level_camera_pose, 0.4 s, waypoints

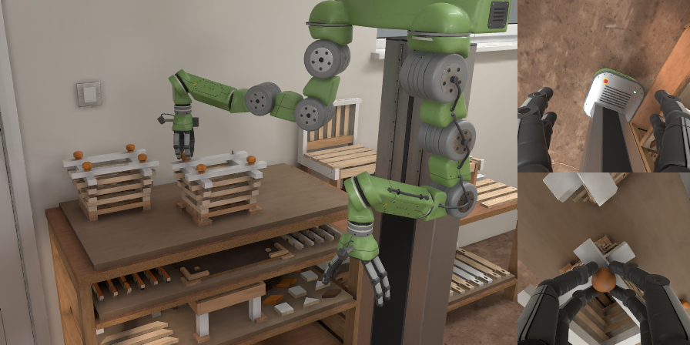R -258 543 1761, 0 100 0, 9 0 100, 12, tips 18 -14 146, 18 15 146, -18 15 147, -18 -15 146. L 242 681 1115, 0 100 0, -77 0 63, 126, tips 18 74 147, 18 -74 147, -18 -74 147, -18 74 147. Base. Camera 770, 0 33 95, 100 -1 0
R436636690500600500509500600012t500500500i500500500m500500500r500500500 L560670529500600500423500563126t500500500i500500500m500500500r500500500 B500500500

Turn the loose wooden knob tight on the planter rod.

R436636690500600500518500598000t500505499i500493498m500494498r500507498 L560670529500600500423500564126
